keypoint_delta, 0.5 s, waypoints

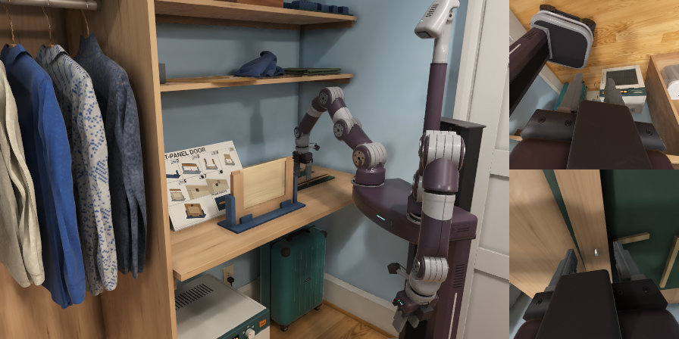R 239 581 1906, 5 100 2, -63 2 77, 64. L 403 697 915, -5 94 32, -95 6 -32, 40. Base. Camera 1514, 0 28 96, 100 1 0

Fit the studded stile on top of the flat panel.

R501509499474500532525499470 L500500500500500500500500500 B500500500
